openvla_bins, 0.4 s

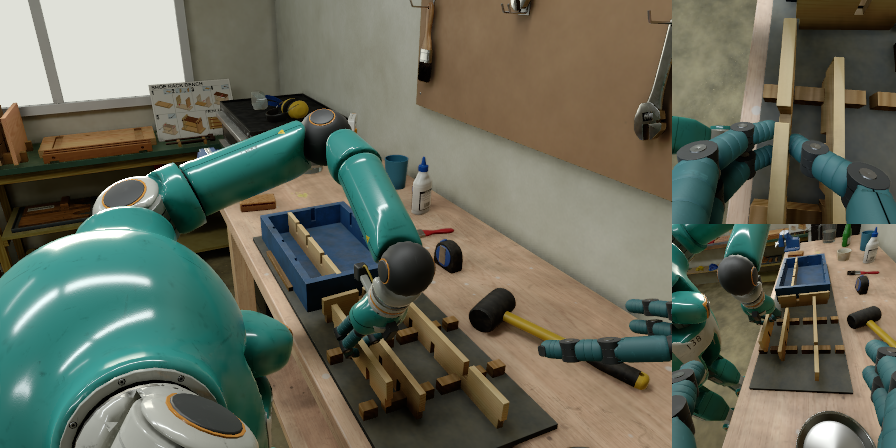R 276 112 530, -48 11 87, 86 -13 49, 126, tips 0 -75 146, 12 74 147, -12 74 147. L 41 198 850, -22 60 77, 91 -15 38, 5, tips 0 10 145, 12 -12 146, -12 -12 146. Base. Camera 637, -1 -90 -43

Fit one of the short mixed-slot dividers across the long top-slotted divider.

128 128 128 128 128 128 255 128 128 128 128 128 128 128 128 128 125 82 127 125 141 141 0 128 128 128 128 128 128 128 128 128 128 128 128
